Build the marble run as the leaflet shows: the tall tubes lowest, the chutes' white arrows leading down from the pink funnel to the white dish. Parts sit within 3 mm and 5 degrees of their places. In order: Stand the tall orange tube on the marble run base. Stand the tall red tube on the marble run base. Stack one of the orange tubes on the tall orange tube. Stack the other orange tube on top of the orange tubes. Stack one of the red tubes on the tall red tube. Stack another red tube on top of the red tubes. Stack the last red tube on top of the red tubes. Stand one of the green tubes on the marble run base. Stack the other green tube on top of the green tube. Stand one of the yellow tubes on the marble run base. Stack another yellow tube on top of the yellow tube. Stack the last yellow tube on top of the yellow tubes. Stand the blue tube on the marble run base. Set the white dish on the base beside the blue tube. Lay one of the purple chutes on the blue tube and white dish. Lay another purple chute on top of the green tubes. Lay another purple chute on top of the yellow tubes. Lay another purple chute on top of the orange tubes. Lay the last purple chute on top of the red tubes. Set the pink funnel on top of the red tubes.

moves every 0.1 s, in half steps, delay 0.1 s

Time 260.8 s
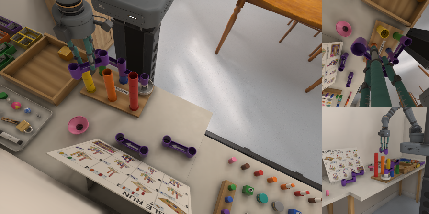C560 R447633375500600499428500570038e438516416

R474538586502452500500e493500537
R479542576502460500500e497508530
R485542551502474500500e503520512
R494536524502488500500e506522497
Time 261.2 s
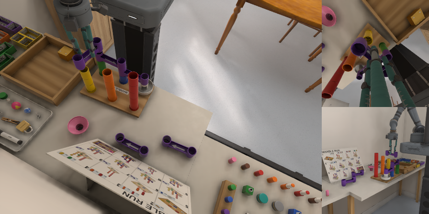C560 R443640391500600499410500544038e437516422

R499522506
hold
R500500500500500500500
hold
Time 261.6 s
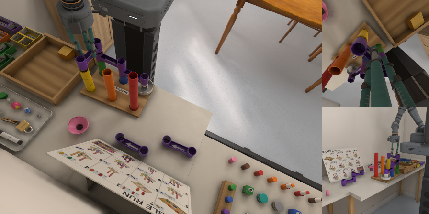C560 R442645394500600500408500539038e438519421

R500500500
R500504498
R498510498500498500500
R500512498
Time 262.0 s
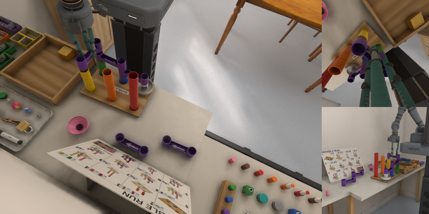C560 R442646394500600500408500539038e438519421

R500510500
R500510500
R500510502
R500510500
